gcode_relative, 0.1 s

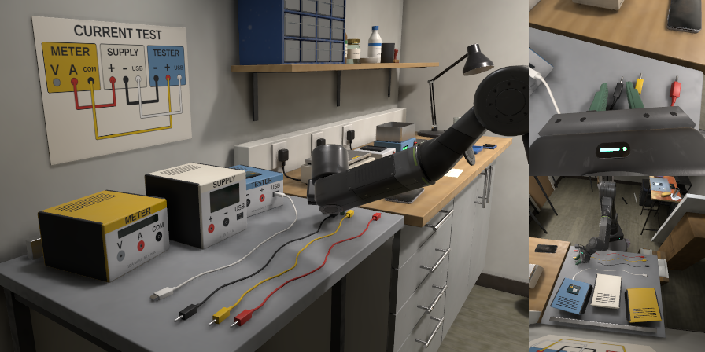R 547 -418 18, 1 -75 -66, -100 -1 0, 33. Camera 477 668 369, 21 -95 -24, -98 -22 -2

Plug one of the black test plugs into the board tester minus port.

G91 G1 X-0.5 Y-0.1 Z-0.1 A0.0 B0.0 C0.0 S0.0
